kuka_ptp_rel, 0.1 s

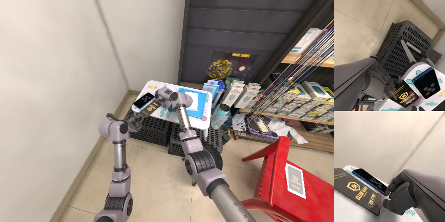R joints 51 -15 53 36 -51 -48, 762 28 585, 37 38 -84, 59 61 54, 9, tips 15 35 125, 21 59 125, 5 58 125, -11 40 66, -27 38 60. L joints 23 -5 102 24 -87 145, 635 137 563, 74 -67 -11, 8 -7 99, 0, tips 15 -42 124, 21 -52 125, 5 -52 124, -12 -43 56, -28 -40 51. Torso joints 45. Base. Head -3 53. Camera 234 -4 1149, 60 -3 -80, -5 -100 0

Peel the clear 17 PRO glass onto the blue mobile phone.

R: PTP_REL {A1 0.29, A2 -0.06, A3 -0.61, A4 0.09, A5 0.33, A6 -0.15}
L: PTP_REL {A1 -0.07, A2 0.03, A3 -0.09, A4 0.03, A5 0.15, A6 -0.07}
